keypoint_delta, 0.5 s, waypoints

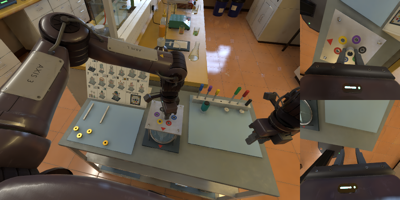R 376 479 199, 0 100 0, 100 0 7, 34. L 73 549 357, 0 100 0, -18 0 98, 26. Base. Camera 750, 0 78 63, 100 0 0

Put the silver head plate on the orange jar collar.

R500500500 L500506501505500474496500525 B500500500
